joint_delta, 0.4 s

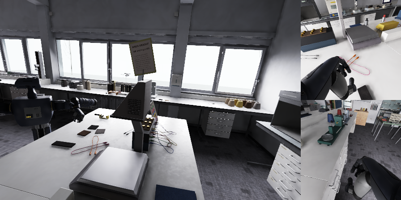R joints 132 88 -109 130 -108 84 -78, 460 -360 221, 30 37 -88, 64 -76 -11, 7, tips 18 31 106, 18 63 108, 7 43 74, -10 40 66, -21 39 59. L joints 93 88 -70 130 -108 85 -79, 462 363 220, 30 -37 -88, -64 -76 10, 7, tips 17 -32 107, 18 -63 108, 6 -44 74, -10 -40 66, -22 -39 59. Torso joints 720. Base. Camera 1716 371 761, -82 51 -25, 51 86 7

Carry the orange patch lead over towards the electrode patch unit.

R502504502504500502500501t500500500i500500500m500500500r500500500l500500500 L501501501503501501502501t500500500i500500500m500500500r500500501l500500500 B524500511
